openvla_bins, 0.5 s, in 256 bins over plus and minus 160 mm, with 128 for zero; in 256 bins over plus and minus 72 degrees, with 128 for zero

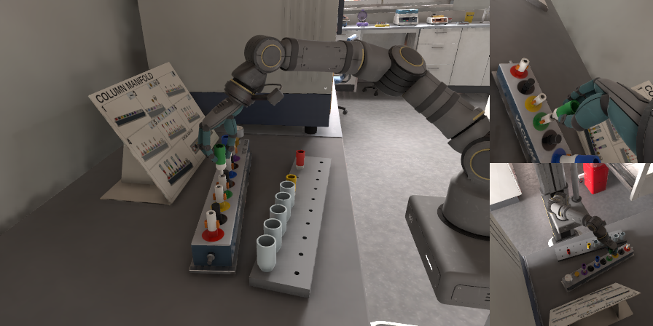R -51 -17 665, 4 90 44, -94 18 -28, 14, tips 13 25 104, 20 52 105, 5 50 105. Base. Camera 431, -4 -90 -44

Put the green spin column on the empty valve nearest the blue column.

129 137 133 128 127 128 0 128 128 128 128 128 128 128 128 128 128 128 128
